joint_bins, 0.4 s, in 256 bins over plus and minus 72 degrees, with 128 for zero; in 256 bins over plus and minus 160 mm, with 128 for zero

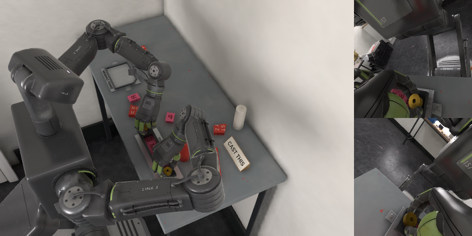R joints 105 27 -108 103 134 -93 -118, 328 -103 59, 1 0 -100, -99 -13 -1, 20, tips 13 30 124, 23 66 125, 5 65 124, -9 40 59, -21 40 53. L joints 95 43 -96 111 129 -76 -78, 329 105 59, 0 0 -100, 76 65 0, 20, tips 17 -31 123, 24 -66 125, 5 -66 125, -10 -41 57, -22 -41 51. Torso joints 294. Base. Camera 78 -719 1116, 27 59 -76, 91 -42 0

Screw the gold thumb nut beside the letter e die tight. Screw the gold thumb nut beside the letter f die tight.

132 147 123 138 134 159 170 13 128 128 128 128 127 128 128 128 128 128 129 128 128 129 127 129 106 127 116 128 95 79 15 128 128 128 128 129 128 128 128 128 128 127 128 128 128 128 128 128 128 128
